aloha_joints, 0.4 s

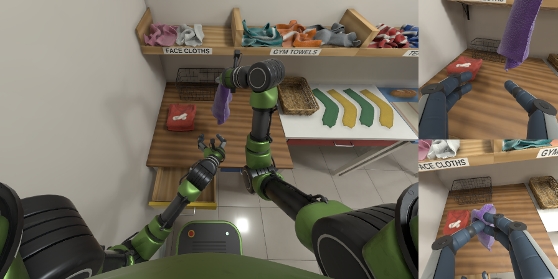R joints -11 30 126 31 -100 105, 640 -82 1231, 75 -2 -66, -3 -100 0, 0, tips 0 -15 142, 12 0 146, -12 -3 144. L joints -41 -14 122 -14 -33 115, 516 -6 1013, 94 13 -31, 14 -99 -2, 56, tips 0 37 146, 12 -36 147, -12 -36 147. Torso joints 647. Base. Head 0 57. Camera 103 0 1639, 54 0 -84, 0 -100 0
[-0.717, -0.242, 2.124, -0.237, -0.579, 1.999, 0.44, 0.000, 0.037, 0.146, 0.012, -0.036, 0.147, -0.012, -0.036, 0.147, -0.184, 0.521, 2.197, 0.543, -1.744, 1.835, 0.00, 0.000, -0.015, 0.142, 0.012, 0.000, 0.146, -0.012, -0.003, 0.144, 0.647, 0.000, 0.000, 0.000, 0.000, 0.999]

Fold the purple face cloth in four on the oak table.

[-0.883, -0.092, 1.964, -0.738, -0.588, 2.394, 0.45, 0.000, 0.037, 0.146, 0.012, -0.036, 0.147, -0.012, -0.036, 0.147, -0.184, 0.520, 2.198, 0.544, -1.744, 1.834, 0.00, 0.000, 0.007, 0.131, 0.012, -0.022, 0.133, -0.012, -0.020, 0.133, 0.647, 0.000, 0.000, 0.000, 0.000, 0.998]
